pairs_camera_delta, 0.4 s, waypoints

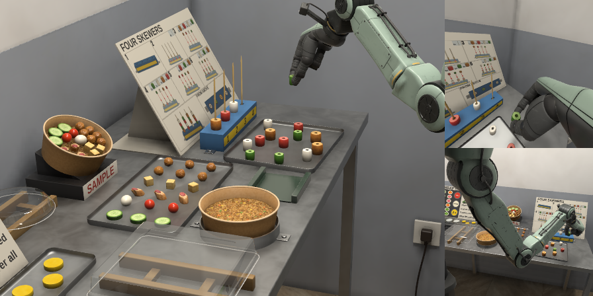R 182 -180 1832, -40 86 32, -3 -37 93, 6, tips 19 37 149, 22 72 150, 8 53 79, -14 50 71. Base. Camera 672, -2 -93 -38

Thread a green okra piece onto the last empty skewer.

position x=-68 y=-59 z=+29 rotation rx=+1.0 ry=+14.9 rz=+5.8 grip=-6 thumb thumb_x=+4 thumb_y=+15 thumb_z=-5 index index_x=+2 index_y=-15 index_z=-5 middle middle_x=+0 middle_y=+1 middle_z=-2 ring ring_x=+0 ring_y=+1 ring_z=-2
